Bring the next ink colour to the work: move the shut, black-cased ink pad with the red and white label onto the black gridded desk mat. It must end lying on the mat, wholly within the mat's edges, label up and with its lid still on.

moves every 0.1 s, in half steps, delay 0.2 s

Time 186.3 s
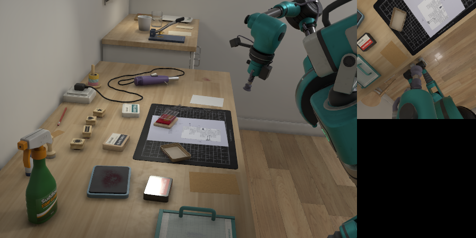C524 R557598535481597516548495587040e604547586

hold
R499500502
R496500509497504503500
R489498520494508507500
R483498533491514510500e525522521
R479500546486520513500e536532528
R477502556483524516500e538548537
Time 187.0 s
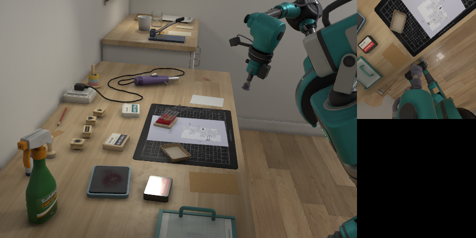C524 R556598538478597514552499585040e607550590

R472508565481524518500e537564541
R469518568477526517500e536578543
R466532567475526516500e529590541
R462544558473524516500e517604538
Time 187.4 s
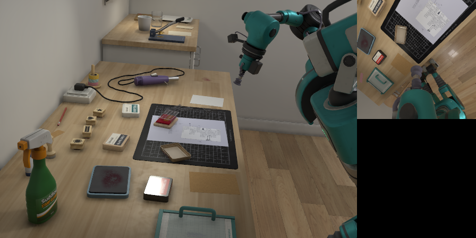C524 R550599551468595505565518574040e615564599

R457558545471520515500e501616529
R450570524470514513500e482622520
R441576497472508511500e462618511
R432578468477500508500e439614496
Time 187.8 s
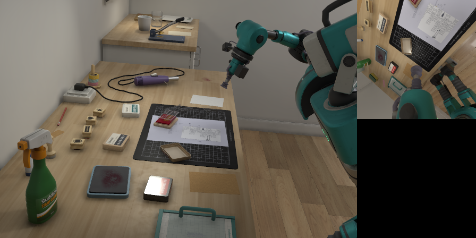C524 R541610562458590491573540556040e616590605

R428574437481492508500e423604486
R426566412485486509500e408588472
R432554391491480510500e403570462
R437542378496476509500e397550452
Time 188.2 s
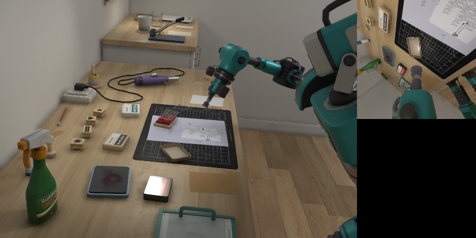C524 R526627553453585474569553549040e599612602

R447532372501474511500e398532446
R459522373507474512500e405516444
R470514380509474513500e412502442
R478510395511476513500e427494448
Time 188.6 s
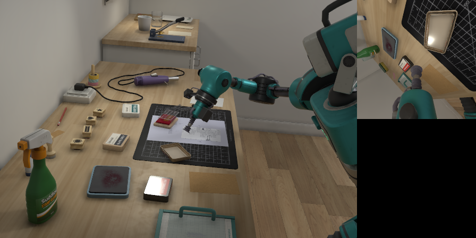C524 R513636526453581464555558560040e577620590

R486506412511480513500e440488453
R492504430509484513500e454488461
R495504449508488508500e466488470
R498502468507492506500e478492480
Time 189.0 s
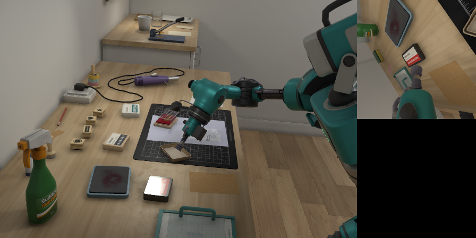C524 R509638504452579463538557573040e563618580

R500500485e491494494
Re498498499
hold
hold
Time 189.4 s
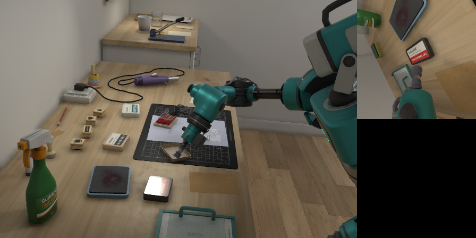C524 R508638498450579464532556577040e560617577

R498502499501500498500
R486512490509500488500
R474522481521500477460
R469528477524500471500
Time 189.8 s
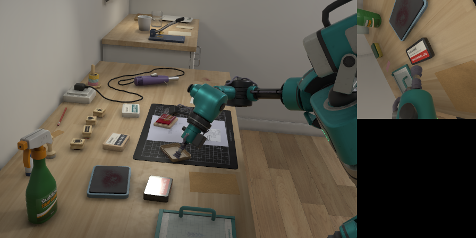C524 R508639498452580465533554577040e558617575

R471530478524502471500
R473534478526502474500
R476538481524500473500
R481538487521500475500
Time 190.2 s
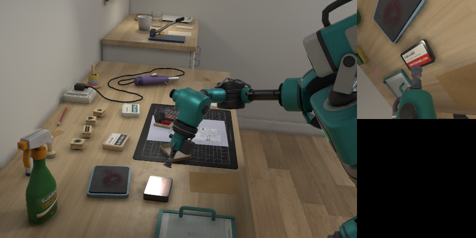C524 R501645493470593480543531585000e548614560

R488538491518502480500
R495532495511502490500
R498522499
R500516500
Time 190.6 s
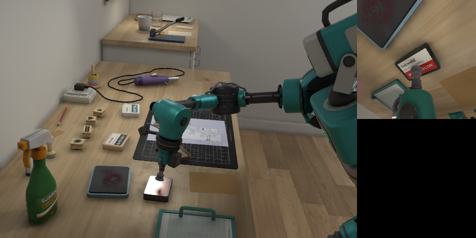C524 R498653490487599495547511588000e545614549

R500512500
R500508500
hold
hold
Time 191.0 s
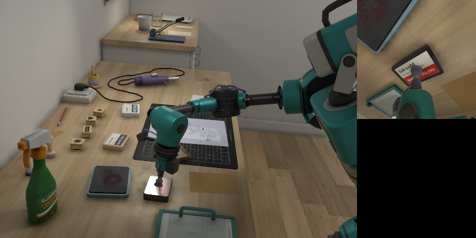C524 R498656490487599495547510588000e545615549

R500494500
R501478502
R505456505
R508442510
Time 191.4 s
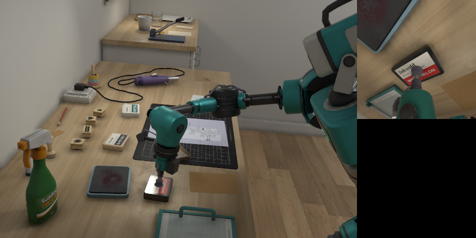C524 R498655490487599495547510588000e545614550

R516440519
R521446524
R514468516
R504488507
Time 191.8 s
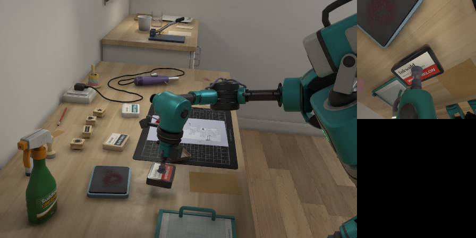C524 R500643494486599495547511588000e545609554

hold
R500500500
R503500503
R515492521501500498500
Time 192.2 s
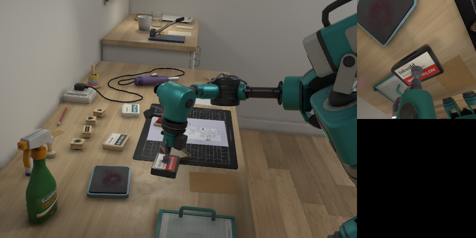C524 R501640495487599495547510588000e545608555

R530484543
R543486565
R552492578501498498500
R559502584501498496500
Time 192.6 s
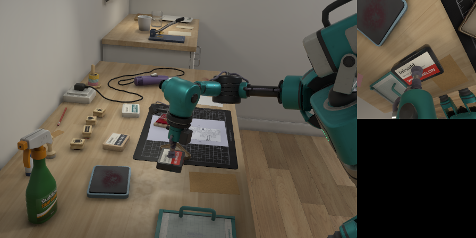C524 R507638504487599495547510588000e549608564

R560512586501500496500
R559518588501500496500
R559520588501500496500
R559516588501500496500
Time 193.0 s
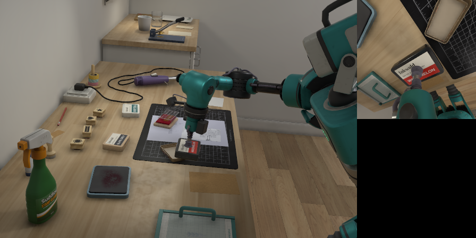C524 R520640523489599496547509588000e562610582

R558514586501500496500
R552526576501500496500
R543540563
R529546541
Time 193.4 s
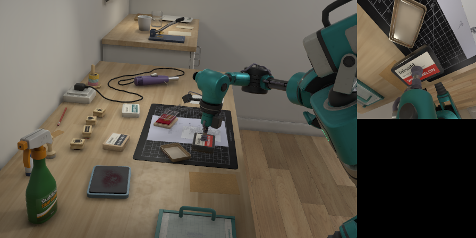C524 R533644541491600496547508588000e581609596

R514546518501500498500
R503534505
R499522502
R500514500
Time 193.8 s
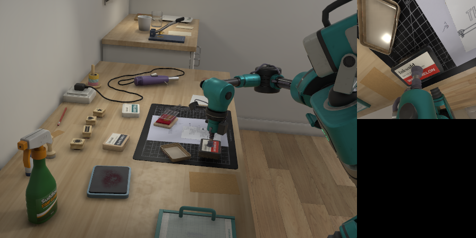C524 R537654546492600497547507588000e588610599

R500510500502500501530
R500506500
R500502500500500500500
hold
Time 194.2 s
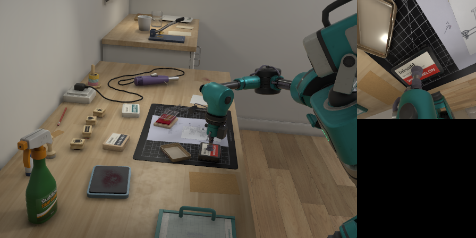C524 R537656546492600497547506588000e588611599

hold
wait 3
R500486500502500507500
R500470500504500516500
R500462500506500522500e514476510
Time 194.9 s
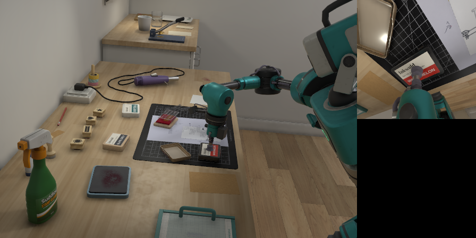C524 R537655546490599498547507588040e588611599

R500460500507500527500
R500460500507502529500
R500462500509502529500
R500462500509500529500
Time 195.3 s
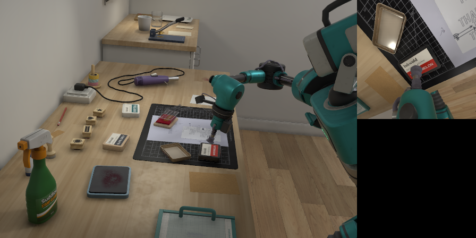C524 R537646546471596503546511588040e592606601

R500460500509500529500
R500460500509502529500
R500464500507502527500
R500478500504500516500
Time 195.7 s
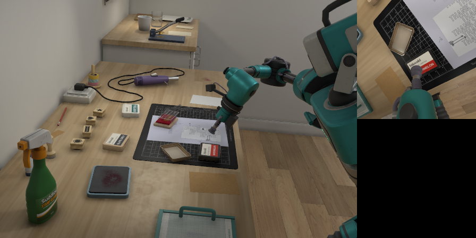C524 R537637546451586510544515589040e595603602

hold
hold
R500502500500500500500
hold
R500500500
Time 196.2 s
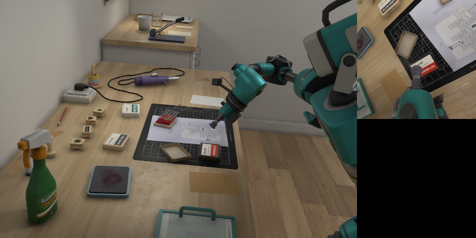C524 R537635547445583511543516589040e596602603

hold
hold
hold
hold
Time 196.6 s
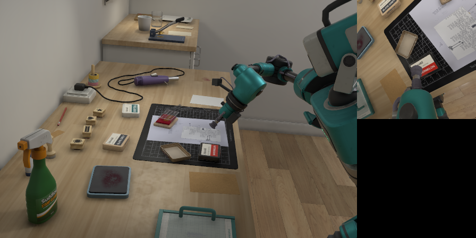C524 R537635547445582511543516589040e596602603

hold
hold
hold
hold
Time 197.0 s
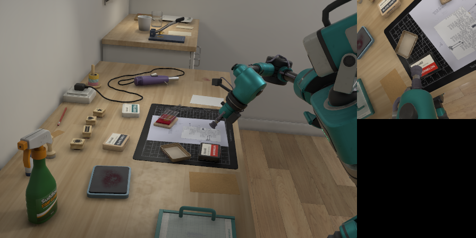C524 R537635547445583511543516589040e596602603

done
